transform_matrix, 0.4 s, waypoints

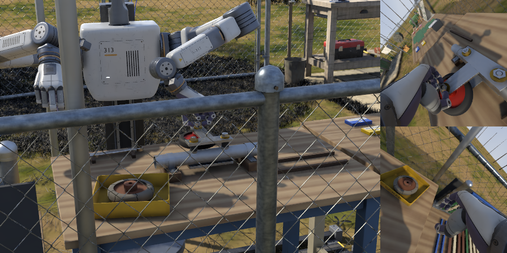R 609 -204 223, 0 0 -100, 100 0 0, 45, tips 15 17 124, 24 76 126, 6 77 125, -10 40 66, -21 39 59. L 464 212 102, 0 0 -100, 1 -100 0, 11, tips 18 -28 107, 18 -66 108, 7 -43 74, -10 -40 66, -21 -39 60. Base. Camera 2090 -86 651, -94 16 -31, 17 98 -2
right matrix: 0.004 1.000 0.001 0.609 1.000 -0.004 0.000 -0.204 0.000 0.001 -1.000 0.223; gripper: 0.045; thumb: 0.015 0.017 0.124; index: 0.024 0.076 0.126; middle: 0.006 0.077 0.125; ring: -0.010 0.040 0.066; little: -0.021 0.039 0.059
left matrix: 1.000 0.010 0.003 0.464 0.010 -1.000 0.003 0.212 0.003 -0.003 -1.000 0.102; gripper: 0.011; thumb: 0.018 -0.028 0.107; index: 0.018 -0.066 0.108; middle: 0.007 -0.043 0.074; ring: -0.010 -0.040 0.066; little: -0.021 -0.039 0.060
base: 0.000 0.000 0.000

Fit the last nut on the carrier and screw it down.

right matrix: 0.004 1.000 0.001 0.609 1.000 -0.004 0.000 -0.205 0.000 0.001 -1.000 0.223; ring: -0.010 0.040 0.065; little: -0.021 0.039 0.058
left matrix: 1.000 -0.018 0.000 0.465 -0.018 -1.000 -0.005 0.211 0.000 0.005 -1.000 0.103; gripper: 0.004; thumb: 0.017 -0.032 0.107; index: 0.019 -0.061 0.108; middle: 0.007 -0.044 0.074; ring: -0.010 -0.040 0.065
